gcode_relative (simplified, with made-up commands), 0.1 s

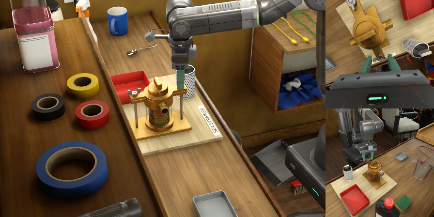R 493 -240 1069, 0 0 -100, -42 -91 0, 47. Base. Camera 1020 999 1959, -28 -75 -59, -93 37 -3

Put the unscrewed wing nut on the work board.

G91 G1 X0.0 Y0.5 Z0.6 A0.0 B0.1 C0.0 S0.0
